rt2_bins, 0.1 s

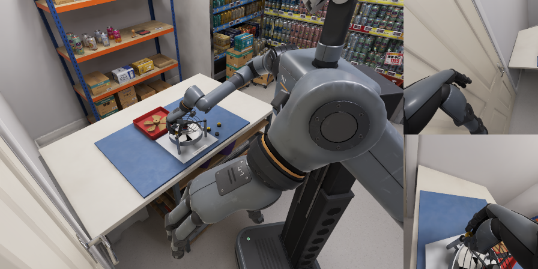R 508 -340 180, -1 1 -100, 99 -16 -1, 10, tips 17 33 123, 25 60 125, 6 60 125, -13 43 59. L 429 416 616, 0 0 -100, -100 0 0, 96, tips 17 13 122, 29 -106 123, 6 -107 125, -18 -107 121. Base. Camera 459 601 946, -6 -76 -65, -99 12 -5

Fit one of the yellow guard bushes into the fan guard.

0 128 128 127 128 128 128 255 128 128 128 128 128 128 128 128 128 128 128 128 128 128 128 128 128 128 0 128 128 128 128 128 128 128 128 128 128 128 128 128 128 128
